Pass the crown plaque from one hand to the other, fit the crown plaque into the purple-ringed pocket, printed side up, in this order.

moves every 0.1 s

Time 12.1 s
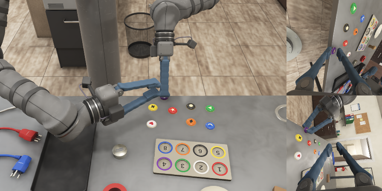C544 R513632394586503551503400502016e393619412 L520663417500583444500444417019e576612516

hold
hold
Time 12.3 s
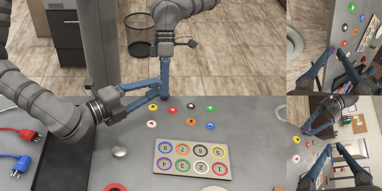C544 R514632395586500551500400500016e394620414 L520663416500584446500446416019e576612513

L500500500500500500488
hold
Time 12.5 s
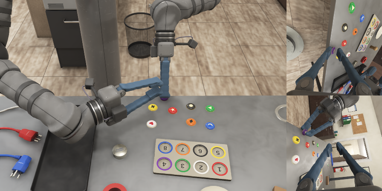C544 R514632395586500551500400500016e394620414 L520663416500584446500446416019e576612513

hold
hold
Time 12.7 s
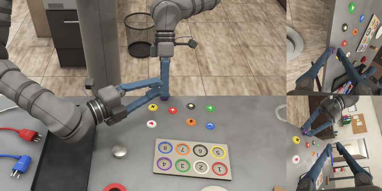C544 R514632395586500551500400500016e394620414 L520663416500584446500446416017e576612513

hold
hold
